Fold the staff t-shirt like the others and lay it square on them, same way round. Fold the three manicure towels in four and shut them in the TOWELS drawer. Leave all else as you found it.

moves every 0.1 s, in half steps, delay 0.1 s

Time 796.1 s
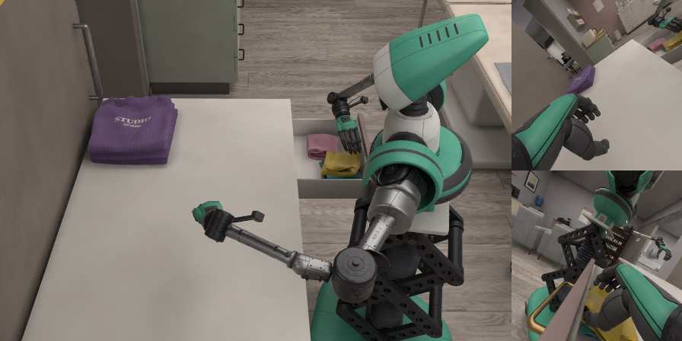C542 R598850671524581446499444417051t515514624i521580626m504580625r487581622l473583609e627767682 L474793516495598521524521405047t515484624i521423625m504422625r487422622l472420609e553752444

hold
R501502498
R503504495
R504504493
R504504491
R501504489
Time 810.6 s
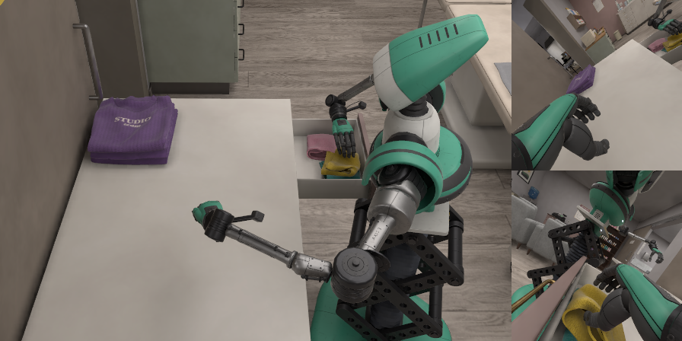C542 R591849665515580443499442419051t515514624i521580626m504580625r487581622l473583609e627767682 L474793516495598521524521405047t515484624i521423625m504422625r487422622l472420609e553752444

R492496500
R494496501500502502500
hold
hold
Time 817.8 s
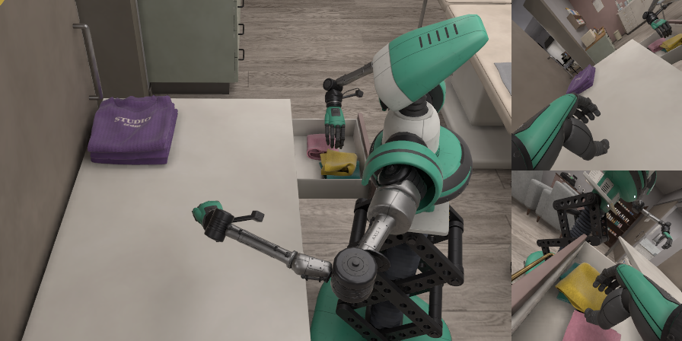C542 R581847678502595470499470405042t515518624i521575625m504575625r488576622l472578609e630757684 L474793516495598521524521405047t515484624i521423625m504422625r487422622l472420609e553752444

R497486503506504500500
R500482498504504501500
R500480498504504501500
R500478500504504501500
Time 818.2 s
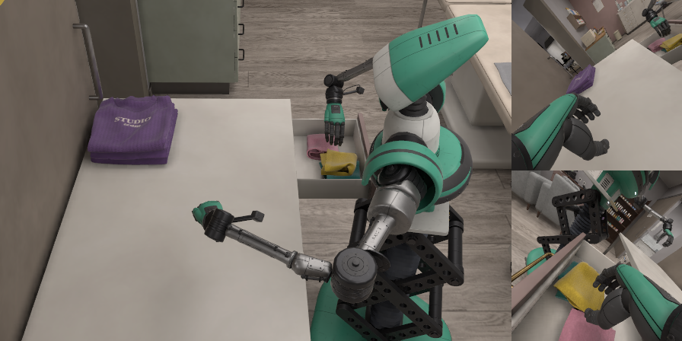C542 R581844679501597475497475403042t515518624i521575625m504575625r488576622l472578609e632753685 L474793516495598521524521405047t515484624i521423625m504422625r487422622l472420609e553752444

R498476499504504501500
R497474497504504501500
R497470497504506501500
R499468496
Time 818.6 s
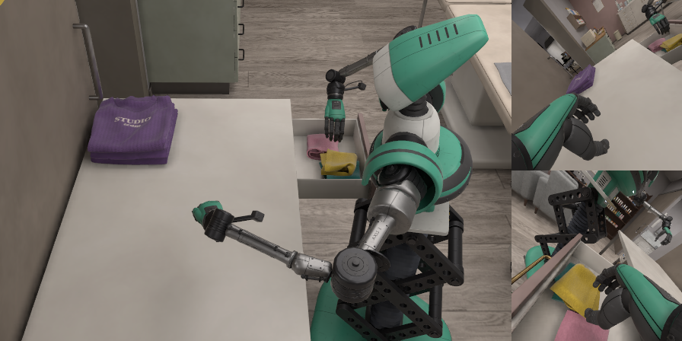C542 R580839679499598478494478403042t515518624i521575625m504575625r488576622l472578609e634746685 L474793516495598521524521405047t515484624i521423625m504422625r487422622l472420609e553752444

R499466494502504500500
R496464491504504501500
R496464491504506501500e517466494
R496470491
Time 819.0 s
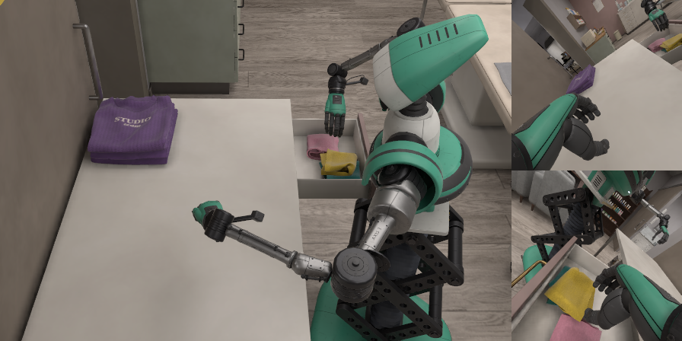C542 R580832677499598481491481402042t515518624i521575625m504575625r488576622l472578609e636738685 L474793516495598521524521405047t515484624i521423625m504422625r487422622l472420609e553752444

R496478493502502500500
R499488496
hold
hold
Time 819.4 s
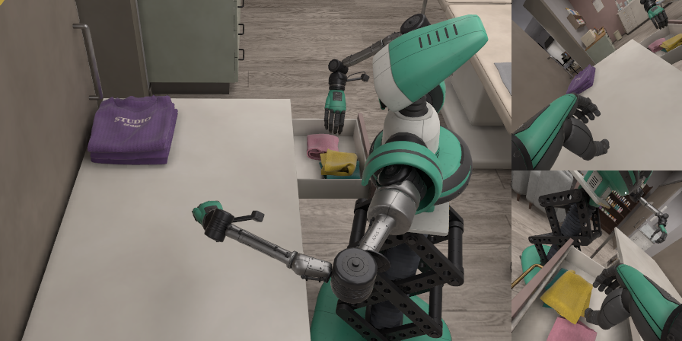C542 R579828676499598483489482402042t515518624i521575625m504575625r488576622l472578609e638735684 L474793516495598521524521405047t515484624i521423625m504422625r487422622l472420609e553752444

hold
R498500499
R492500494499500502500
R486500487495498503500
R480500478492494502500
R472500472490492502500
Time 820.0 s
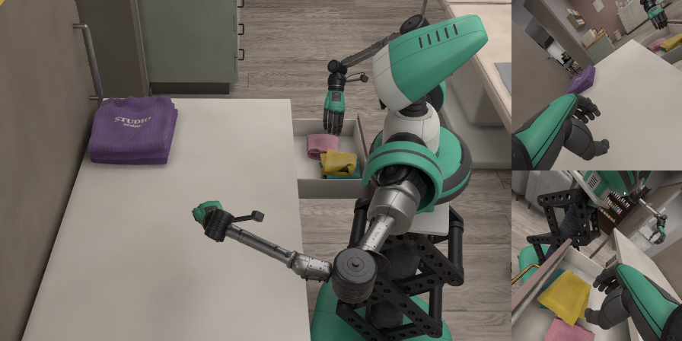C542 R578828675497598481490481402042t515518624i521575625m504575625r488576622l472578609e637736684 L474793516495598521524521405047t515484624i521423625m504422625r487422622l472420609e553752444

R466498463488494503500
R462498458485494506500
R459496455483494506500
R461496452479494507500
